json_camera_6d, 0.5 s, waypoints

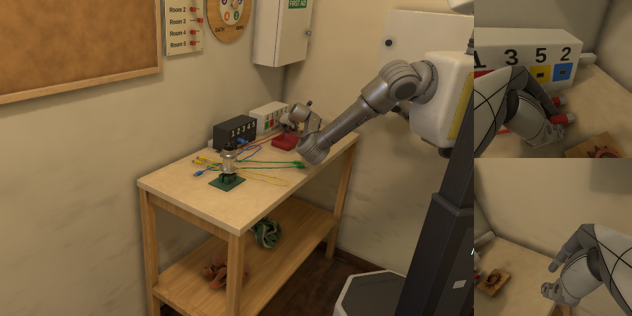R 585 -224 1737, -64 56 53, 36 -38 85, 9, tips 16 32 134, 17 69 136, 6 47 80, -11 43 72. L 289 -156 1921, 37 50 78, 77 31 -56, 9, tips 16 -33 134, 17 -68 135, 7 -47 80, -11 -44 71. Base. Camera 1511, 5 -90 -43
{"right": {"position": [0.585, -0.224, 1.737], "rotation": [-0.678, -0.734, -0.040, 0.364, -0.383, 0.849], "gripper": 0.009, "thumb": [0.016, 0.032, 0.134], "index": [0.017, 0.069, 0.136], "middle": [0.006, 0.047, 0.080], "ring": [-0.011, 0.043, 0.072]}, "left": {"position": [0.289, -0.156, 1.921], "rotation": [0.525, -0.810, 0.262, 0.765, 0.314, -0.562], "gripper": 0.009, "thumb": [0.016, -0.033, 0.134], "index": [0.017, -0.068, 0.135], "middle": [0.007, -0.047, 0.080], "ring": [-0.011, -0.044, 0.071]}, "base": [0.000, 0.000, 0.000]}

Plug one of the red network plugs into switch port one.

{"right": {"position": [0.585, -0.224, 1.737], "rotation": [-0.678, -0.734, -0.040, 0.364, -0.383, 0.849], "gripper": 0.009, "thumb": [0.016, 0.032, 0.134], "index": [0.016, 0.068, 0.135], "middle": [0.006, 0.047, 0.081], "ring": [-0.011, 0.043, 0.071]}, "left": {"position": [0.289, -0.156, 1.922], "rotation": [0.525, -0.810, 0.261, 0.767, 0.317, -0.557], "gripper": 0.000, "thumb": [0.019, -0.063, 0.123], "index": [0.021, -0.040, 0.123], "middle": [0.007, -0.047, 0.074], "ring": [-0.011, -0.044, 0.065]}, "base": [0.000, 0.000, 0.000]}
